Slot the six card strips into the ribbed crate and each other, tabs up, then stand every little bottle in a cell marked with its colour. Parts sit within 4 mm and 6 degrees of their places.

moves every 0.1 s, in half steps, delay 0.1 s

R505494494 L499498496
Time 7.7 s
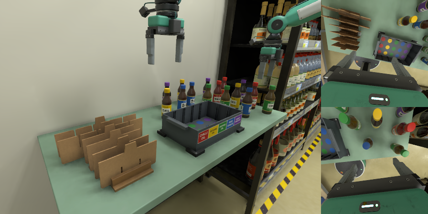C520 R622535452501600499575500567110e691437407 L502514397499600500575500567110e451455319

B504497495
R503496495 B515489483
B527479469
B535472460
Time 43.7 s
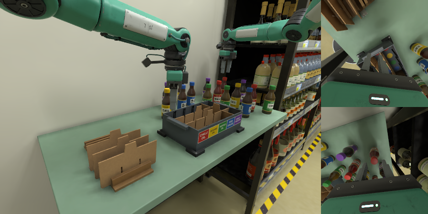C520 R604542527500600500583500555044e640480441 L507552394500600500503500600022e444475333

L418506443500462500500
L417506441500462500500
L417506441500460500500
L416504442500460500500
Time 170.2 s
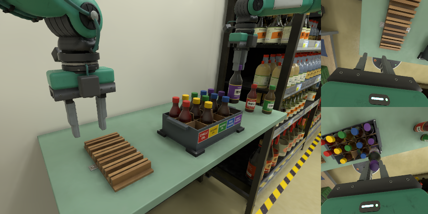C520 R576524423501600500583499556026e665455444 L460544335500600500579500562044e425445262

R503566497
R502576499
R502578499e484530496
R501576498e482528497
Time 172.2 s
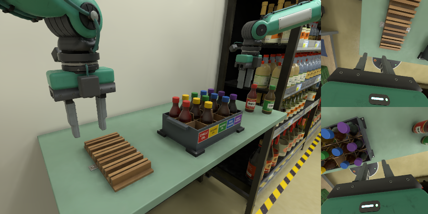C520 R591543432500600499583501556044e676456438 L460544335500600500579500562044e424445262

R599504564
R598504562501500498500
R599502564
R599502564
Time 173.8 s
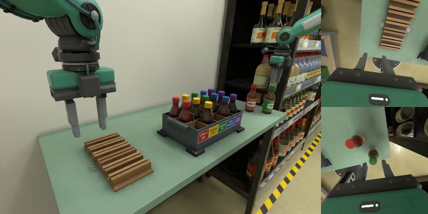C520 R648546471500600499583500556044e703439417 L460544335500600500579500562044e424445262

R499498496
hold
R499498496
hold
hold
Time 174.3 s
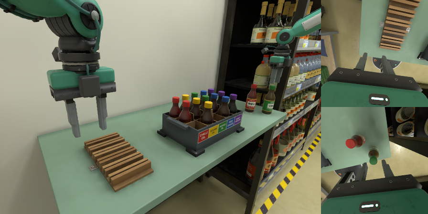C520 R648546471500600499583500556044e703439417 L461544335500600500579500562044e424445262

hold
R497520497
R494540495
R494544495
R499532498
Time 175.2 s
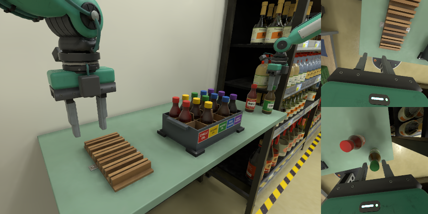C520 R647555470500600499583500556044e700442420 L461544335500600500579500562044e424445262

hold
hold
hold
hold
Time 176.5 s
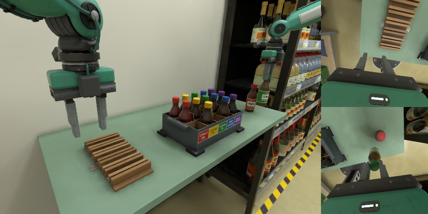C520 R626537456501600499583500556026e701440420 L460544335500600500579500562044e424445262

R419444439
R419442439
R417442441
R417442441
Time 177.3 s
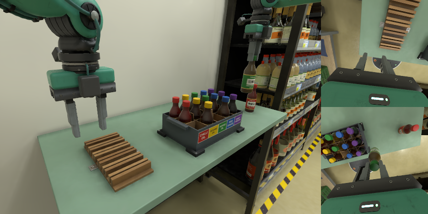C520 R592514432501600500583499556026e685444434 L460544335500600500579500562044e424445262

R409474436
R407490434e385528554
R406498432e377528548
R409492434e372524539
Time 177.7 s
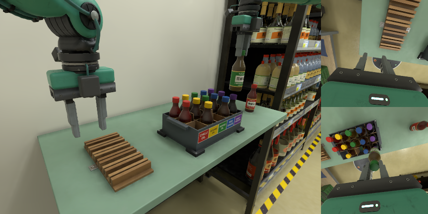C520 R573510419501600500583499556026e664449445 L460544335500600500579500562044e424445262

R413474434e376516531
R422464442e384506523
R449510461e425520508
R475568480e469542495
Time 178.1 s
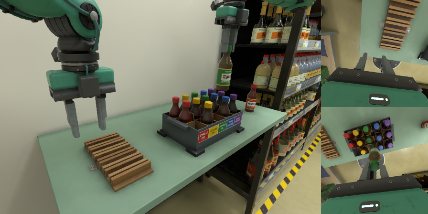C520 R556506407501600500583499556026e639453452 L460544335500600500579500562044e424445262

R498590492e497548489
R506576498e505540488
R506544500e504522493
Re501506498
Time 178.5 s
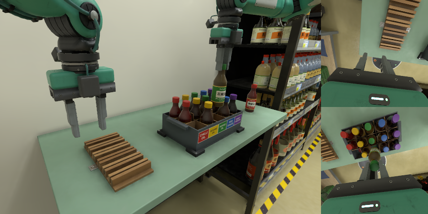C520 R554523405501600500583500556026e635461450 L460544335500600500579500562044e424445262

hold
R502496499
hold
hold
R504498501
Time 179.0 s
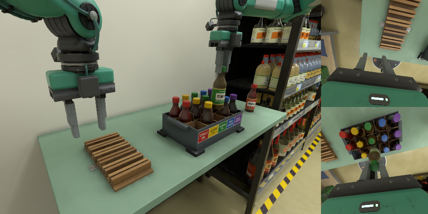C520 R554523405501600500583500556026e635462450 L460544335500600500579500562044e425445262

R507498502
hold
hold
hold
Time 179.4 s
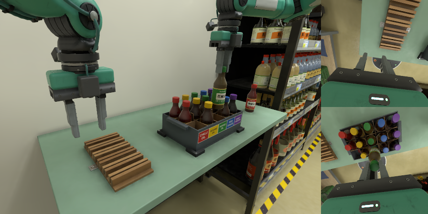C520 R554523406501600500583500556026e636462450 L460544335500600500579500562044e424445262

R501524498
R501556496
R501582498
R501592498e500540485
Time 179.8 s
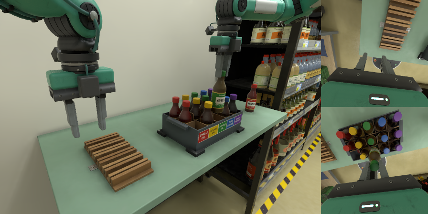C520 R554529405501600500583500556026e636465449 L460544335500600500579500562044e424445262

R504598499e499540484
R504592499e497540484
R502564499e498530488
R501534498501500502518e498514494
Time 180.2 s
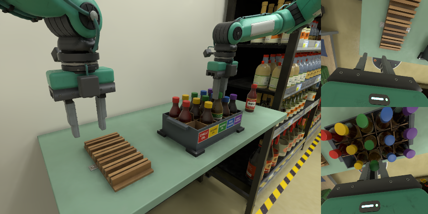C520 R554549405501600500583500556026e635474445 L460544335500600500579500562044e424445262

R502510499
hold
hold
hold
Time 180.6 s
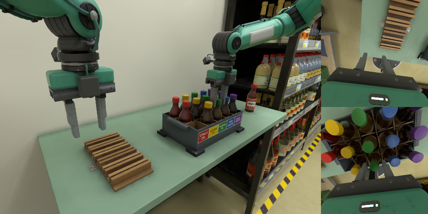C520 R554554405500600500583500556044e635476444 L460544335500600500579500562044e425445262

hold
R502468499
R504440501
R511430509
R527444521
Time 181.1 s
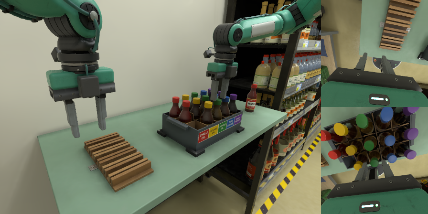C520 R555546406500600500583500556044e636473445 L460544335500600500579500562044e424445262

R547480544
R567514561e578470495
R579522574e589464490
R582508578
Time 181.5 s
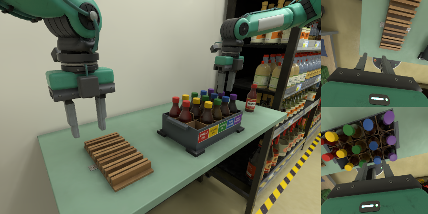C520 R565544416500600500583500556044e647467446 L460544335500600500579500562044e425445262

R583500579
R582498578
R582498578
R582500578
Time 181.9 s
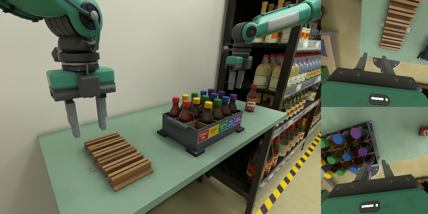C520 R581544432500600499583501556044e666459442 L460544335500600500579500562044e424445262

R583502579e559466474
R583502579e549464477
R582500578
R582500578
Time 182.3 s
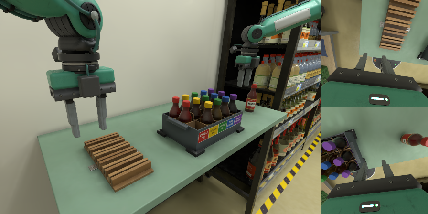C520 R598545449500600499583501556044e680451436 L460544335500600500579500562044e424445262

R581500576
R581500576
R580500578
R578502577
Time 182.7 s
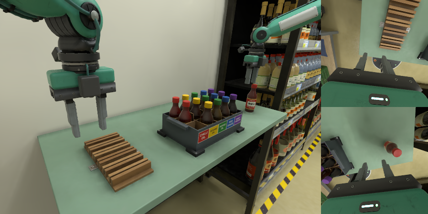C520 R615545465500600499583501556044e688447431 L460544335500600500579500562044e424445262

R568502567
R555504550
R531502526
R512500507501502498500
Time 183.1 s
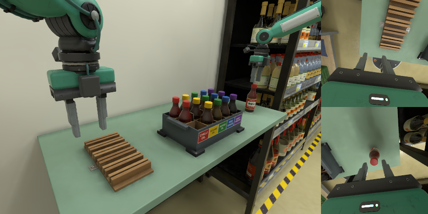C520 R627546478500600499583501556044e691445429 L461544335500600500579500562044e424445262

hold
hold
hold
R499498498
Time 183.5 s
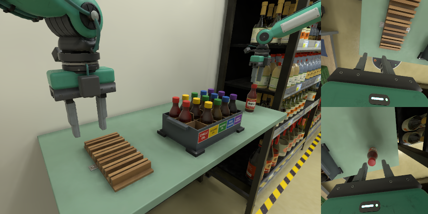C520 R628546479501600499584500555044e691445429 L460544335500600500579500562044e424445262

R498498499
R497496497
R497496497
hold
hold
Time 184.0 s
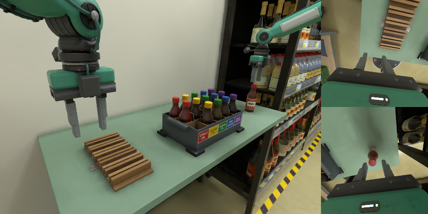C520 R627546479501600499584500555044e691445429 L460544335500600500579500562044e424445262

hold
R497510490
R493522483
R493526485
R498524492
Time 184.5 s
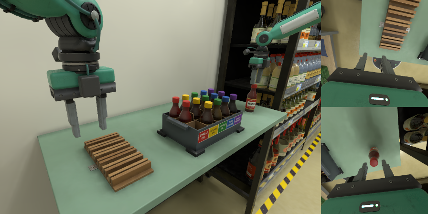C520 R627549477501600499584500555044e691446429 L460544335500600500579500562044e424445262

R499524498e488502510
R501524498
R502514499
R501506498
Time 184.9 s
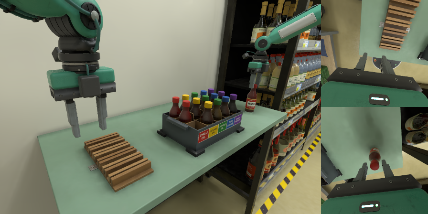C520 R626554477501600499584500555044e689447431 L460544335500600500579500562044e425445262

hold
R499498498500500500473
hold
hold
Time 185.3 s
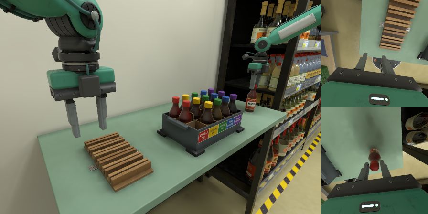C520 R626555477501600499584500555027e688448431 L460544335500600500579500562044e424445262

hold
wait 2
R490478486
R476454476
R456436459
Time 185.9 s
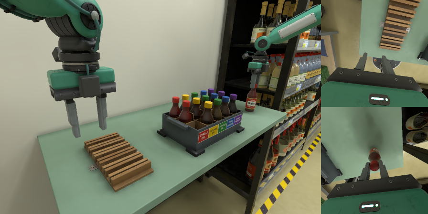C520 R625552475501600499584500555026e689448431 L461544335500600500579500562044e424445262

R443432444
R432432435
R432434435
R431436437
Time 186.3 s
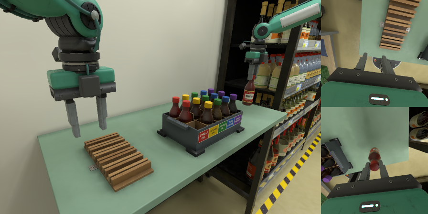C520 R613539464501600500584499555026e690445430 L461544335500600500579500562044e424445262

R433438437
R432436435
R432436435e466494527
R432436433
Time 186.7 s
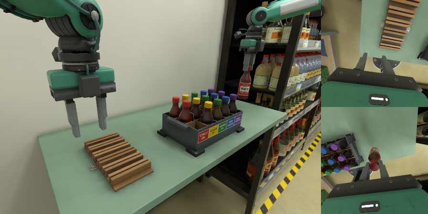C520 R599526451501600500584499555026e687445433 L460544335500600500579500562044e424445262

R432436435
R432438435
R430444434
R427460430
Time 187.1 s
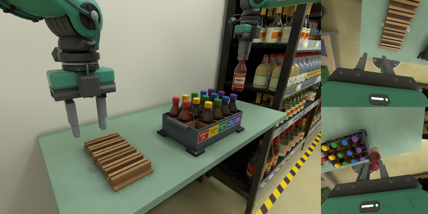C520 R585514438501600500584499555026e678444439 L460544335500600500579500562044e424445262

R424478427e415512543
R420492424e404516542
R420496424e394522536
R420498422e386528530
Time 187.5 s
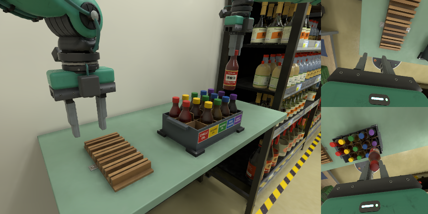C520 R569510423501600500584499555026e660447447 L460544335500600500579500562044e424445262

R420498422499498502500e386522524
R422498421
R422496423
R422494423
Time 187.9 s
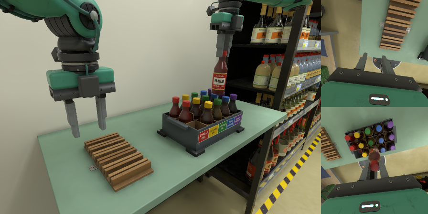C520 R552510407500600500583500556026e636452452 L460544335500600500579500562044e425445262

R421488426
R426474428
R435470436e395494486
R458514458e437512486
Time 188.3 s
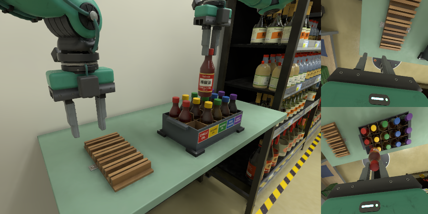C520 R536507392500600500583500556026e611455451 L460544335500600500579500562044e425445262

R483568480e476538484
R503588495e505548488
R506572500
R505540503
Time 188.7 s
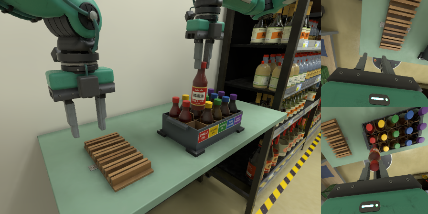C520 R532520388500600500583500556026e603461448 L460544335500600500579500562044e424445262

R504512499
hold
hold
hold
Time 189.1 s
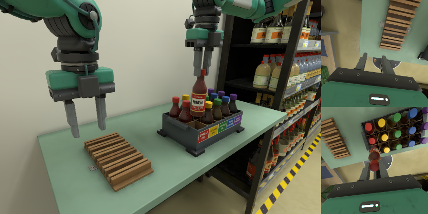C520 R532523388500600500583500556026e603464447 L460544335500600500579500562044e425445262

hold
R504498501
R507498502
hold
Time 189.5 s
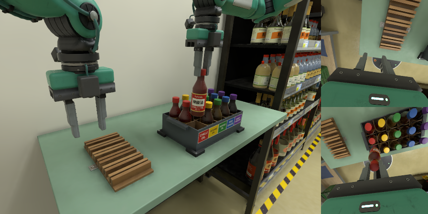C520 R532523388500600500583500556026e604464447 L460544335500600500579500562044e424445262

hold
hold
R504524499
R504554499
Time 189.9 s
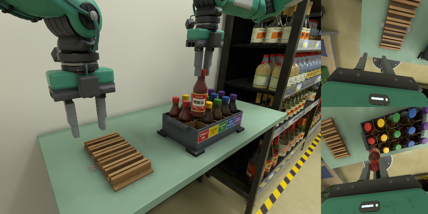C520 R532524389500600500583500556026e604464447 L460544335500600500579500562044e424445262

R504580499
R504590501e504540484
R504596501e503540482
R504592499e500542479
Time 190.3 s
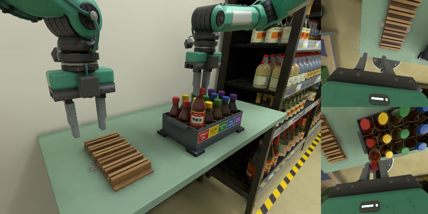C520 R533541389500600500583500556026e605471445 L460544335500600500579500562044e424445262

R503564497e499532484
R504534499500500500518
R502508499
hold
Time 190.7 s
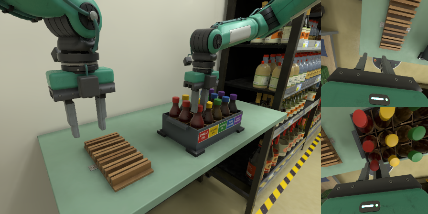C520 R533553388500600500583500556041e606478442 L460544335500600500579500562044e424445262

R502498499
hold
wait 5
R501498498
hold
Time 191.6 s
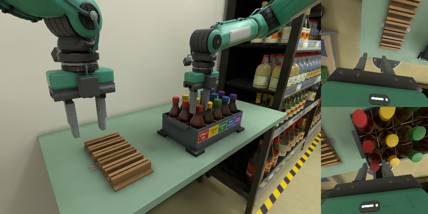C520 R533553388500600500583500556044e606478442 L460544335500600500579500562044e424445262

hold
hold
R504472501
R502444501500500500504
